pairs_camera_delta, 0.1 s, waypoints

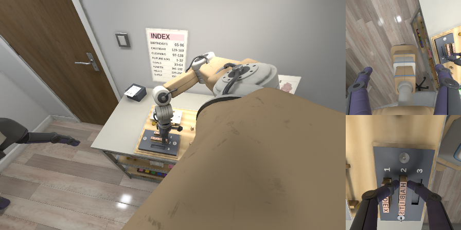R -41 141 709, -1 66 75, -17 74 -65, 12, tips 0 -15 146, 0 14 147. L -288 118 278, 0 64 77, 50 -66 56, 126, tips 0 75 146, 0 -74 147. Base. Head -60 50. Camera 698, 0 -64 -77

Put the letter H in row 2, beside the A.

R: position x=+0 y=+0 z=+0 grip=+7 thumb thumb_x=+0 thumb_y=-3 thumb_z=+0 index index_x=+0 index_y=+5 index_z=+0 | L: position x=+0 y=+0 z=+0 rotation rx=+0.1 ry=+0.0 rz=+0.0 | base forward=+0 left=+0 turn_left=+0.0 | head pan=+0.1 tilt=+0.0
